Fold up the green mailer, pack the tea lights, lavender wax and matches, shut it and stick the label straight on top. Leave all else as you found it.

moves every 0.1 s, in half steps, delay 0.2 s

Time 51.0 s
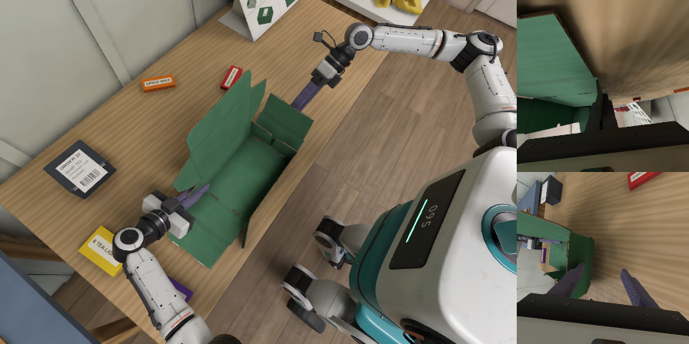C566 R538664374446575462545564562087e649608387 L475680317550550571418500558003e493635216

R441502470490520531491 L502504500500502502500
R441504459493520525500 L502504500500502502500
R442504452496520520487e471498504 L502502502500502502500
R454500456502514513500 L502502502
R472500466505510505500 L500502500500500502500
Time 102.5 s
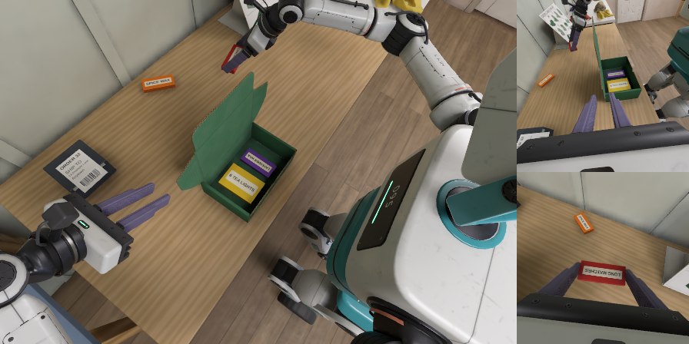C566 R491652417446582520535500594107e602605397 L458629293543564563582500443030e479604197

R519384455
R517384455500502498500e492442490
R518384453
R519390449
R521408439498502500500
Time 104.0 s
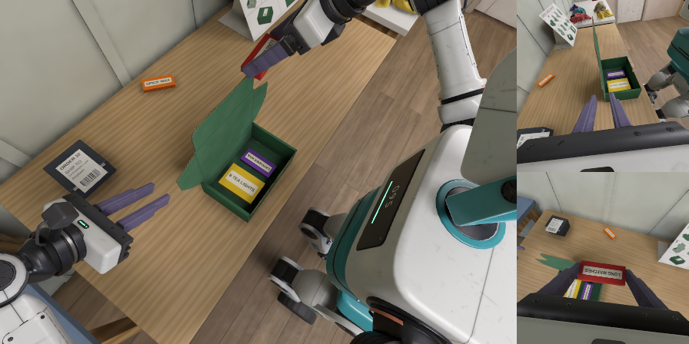C566 R508595354449582528548500588107e591570384 L458629293543564563582500443030e479604197

R510546418498506498500e468474459
R499572443498504498500e475484471
R491592464500504500500e471506484
R484610478e462530494
R478620487498502500500e459542500 L500500500
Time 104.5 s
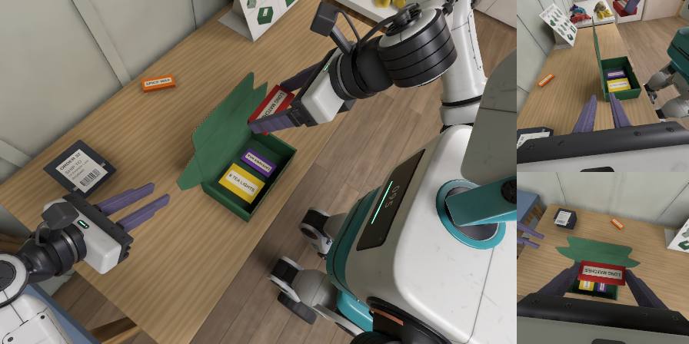C566 R512604329452582531554499584107e582559372 L458629293543564563582500443030e479604197

R477622491
R479622492
R479622492500502500500e452570496
R479618492e453570491
R483596493
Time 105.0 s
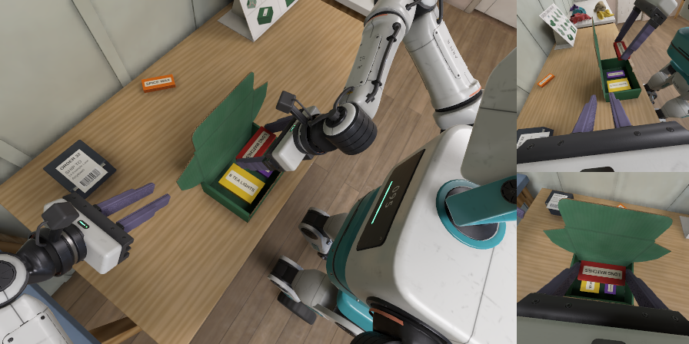C566 R507637325453582532556500583107e570571371 L458628293543564563582500443030e479604197

R489568494500500502500
R495536497
hold
hold
hold
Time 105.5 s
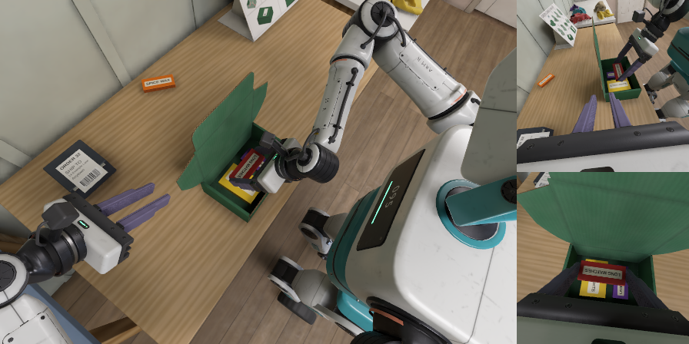C566 R503660324453582533557500582107e562584369 L458628293543564563582500443030e479604197

hold
R500514500
R498534500
R498556498500498500500
R498568498e488534498
R498564498500498500500e489530496
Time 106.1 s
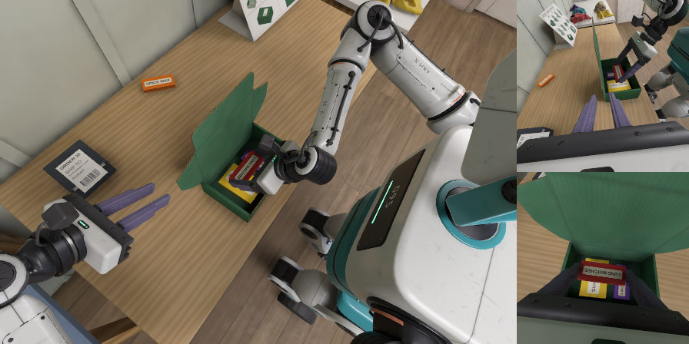C566 R503663324453582533557500582107e561586369 L458628293543564563582500443030e479604197

R500548498500498500500e491524494
R500532498
R500518500500500500518
hold
R500502500
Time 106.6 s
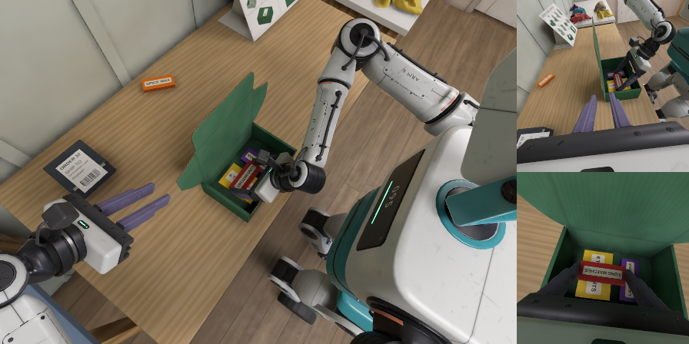C566 R503678323452582532556500583107e558594367 L458629293543564563582500443030e479604197

hold
hold
hold
R500480500
R500460500
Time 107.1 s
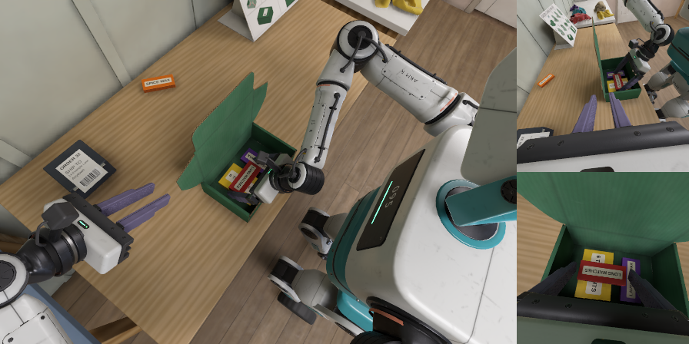C566 R502679323453582532556500583125e558595367 L458628293543564563582500443030e479604197

R502436502
R503420507500498500460
R511414516500490502460e542446533
R518418530499482504460e565448552
R529422549499472504460e599460577
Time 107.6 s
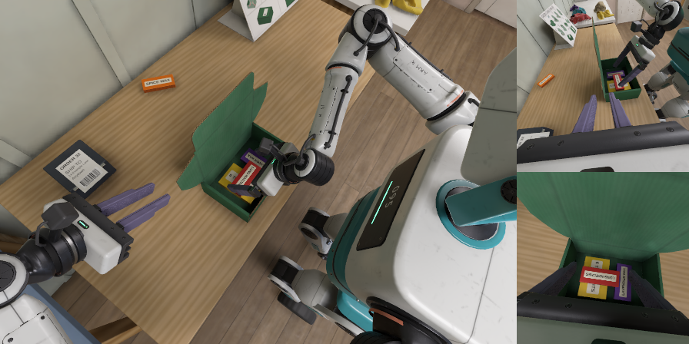C566 R503663324452582531554500584124e561588369 L458628293543564563582500443030e479604197

R536426562499464506460e631474588
R541426569498460508460e659494589
R543428572499460506460e672510576
R543428572499458506460
R543430572499458506464
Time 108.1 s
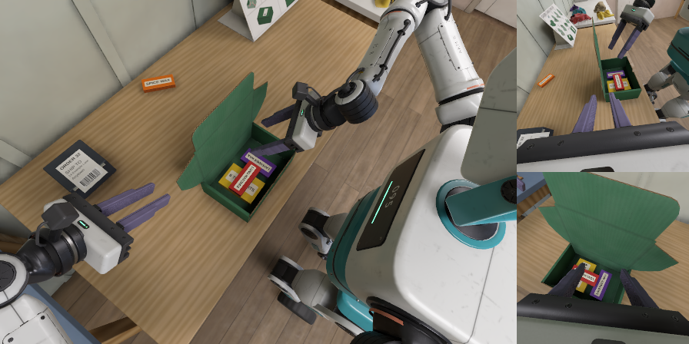C566 R512642339440579513525504597077e592579389 L458628293543564563582500443030e479604197

R540438573498456508500
R532448572498454508500
R523464570498450508500
R513478568500448508500
R502494570500444510500
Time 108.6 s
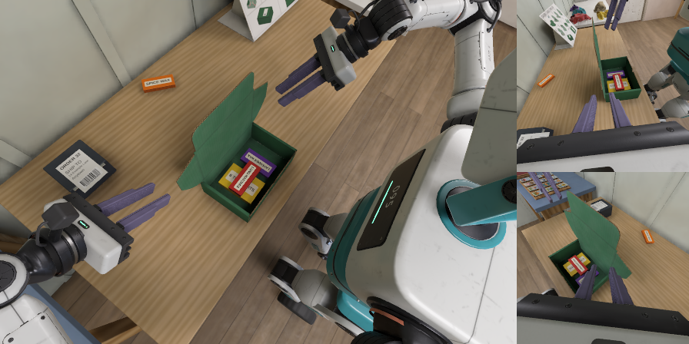C566 R523625359435574484483506598030e633590397 L459628293543564563582500443030e479604197

R496508569500438512500
R490518569498436512500
R487524567500438512500
R489520557500448512500
R492516541500462508500
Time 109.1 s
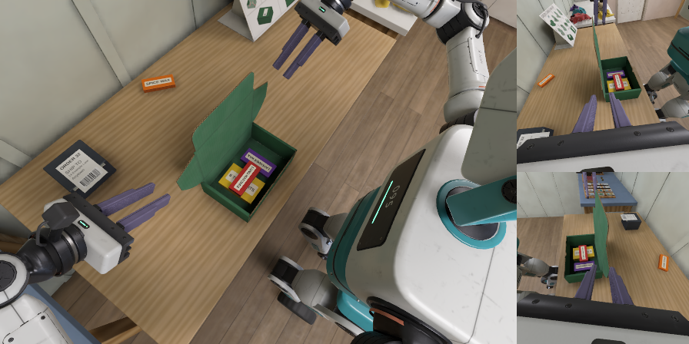C566 R523626378447567448433504574030e633597398 L459628293543564563582500443030e479604197

R496508522501478504500
R498504508
hold
hold
R494510491 L494504509500500500495
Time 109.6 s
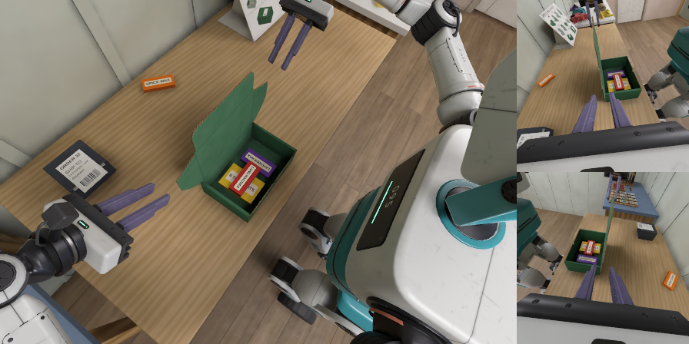C566 R522628386458564436417500555030e618599399 L458628293543564563582500443030e479604197

R486522479 L488510520
R476536467 L482518529500498500500
R470546457 L480522537500496500500
R467550451 L491526537
R468550449 L503530533
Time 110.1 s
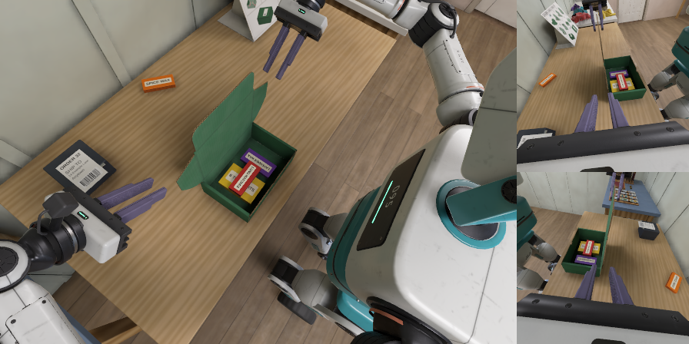C566 R518634380458564436417500555030e617601399 L456631298543564563583500444025e478605201

R467550451 L513532529
R467550451e474512499 L519534526
R467550451e474514497 L522534525
R467548452e472514496 L520532524
R475538462 L516524520
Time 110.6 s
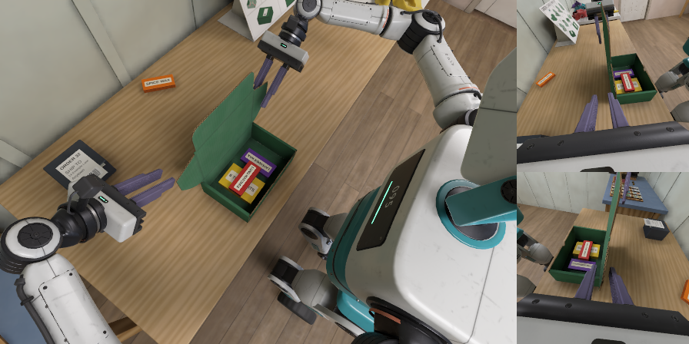C566 R509648366458565436417500555030e612605399 L458640306542564564583500445025e477608206

R485526474500500500470 L512516513
R492512488 L505506505
R497504495 L502502502
R500500500
hold
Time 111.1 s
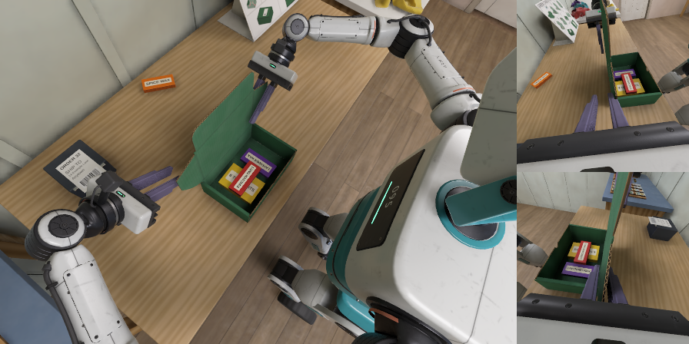C566 R503656359458564436417500555006e607608398 L461644310542564564583500445025e477611207

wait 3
L502500498500500500515
L515502487
L527502477500500500533
L532500482
L536500495500500500540
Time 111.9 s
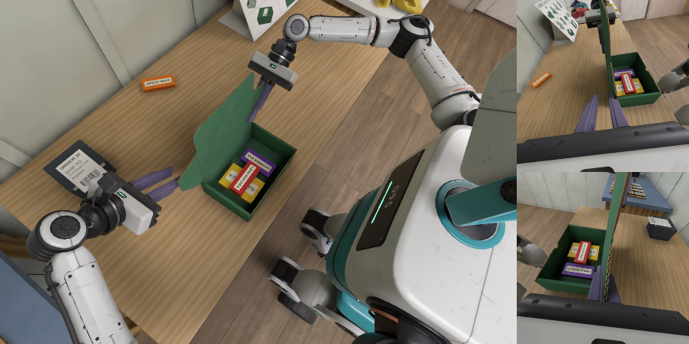C566 R503656359458564436417500555002e607608398 L463645309542564564583500445025e477611205

L541500510500500500540
L546500524500502498540e500494498
L550500535500502498540e495496513
L547500542500502498535e494500521
L540500543
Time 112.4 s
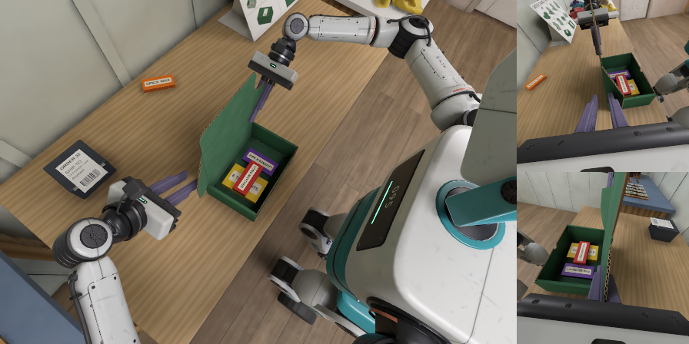C566 R504656359459564435415500553002e607609398 L472645308542565564584500445025e479611199

L530498543500500500475
L526498542
L521498537502498500476
L509500526
L501500516500502498492
